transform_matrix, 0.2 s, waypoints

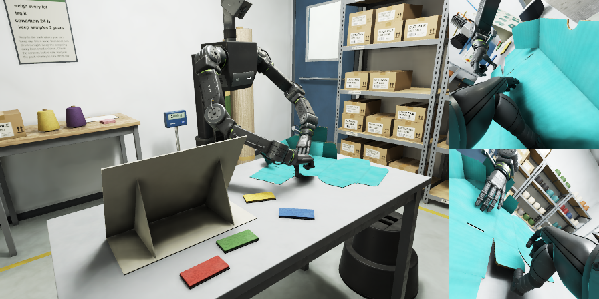R 540 -189 829, 17 35 -92, 38 84 39, 29, tips 12 10 91, 13 66 91, 5 37 63, -8 34 56, -18 33 50. L 428 22 804, 1 -2 -100, -13 99 -2, 81, tips 14 27 95, 20 -109 93, 3 -112 99, -13 -111 92, -33 -104 71. Base. Camera 960 -1264 1281, -59 75 -29, 80 60 -5
right matrix: -0.909 0.382 0.167 0.540 0.417 0.838 0.352 -0.189 -0.005 0.390 -0.921 0.829; gripper: 0.029; thumb: 0.012 0.010 0.091; index: 0.013 0.066 0.091; middle: 0.005 0.037 0.063; ring: -0.008 0.034 0.056; little: -0.018 0.033 0.050
left matrix: -0.992 -0.129 0.010 0.428 -0.129 0.991 -0.022 0.022 -0.007 -0.023 -1.000 0.804; gripper: 0.081; thumb: 0.014 0.027 0.095; index: 0.020 -0.109 0.093; middle: 0.003 -0.112 0.099; ring: -0.013 -0.111 0.092; little: -0.033 -0.104 0.071
base: 0.000 0.000 0.000

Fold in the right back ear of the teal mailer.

right matrix: -0.908 0.375 0.185 0.542 0.418 0.819 0.393 -0.175 -0.004 0.434 -0.901 0.849; gripper: 0.026; thumb: 0.014 0.012 0.090; index: 0.013 0.067 0.091
left matrix: -0.992 -0.125 0.001 0.427 -0.125 0.992 -0.016 0.024 0.001 -0.016 -1.000 0.794; thumb: 0.011 0.022 0.098; index: 0.020 -0.108 0.093; middle: 0.003 -0.104 0.104; ring: -0.013 -0.110 0.092; little: -0.032 -0.103 0.072
base: 0.000 0.000 0.001
